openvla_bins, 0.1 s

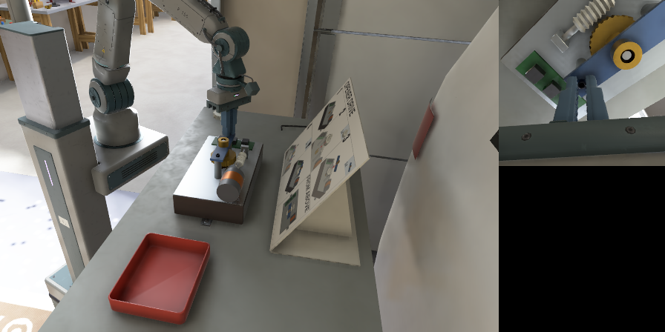R -55 -95 934, -5 84 55, -71 35 -61, 9. Base. Camera 573, 5 -83 -55

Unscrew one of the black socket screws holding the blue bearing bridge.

128 128 128 126 165 152 55 128 128 128
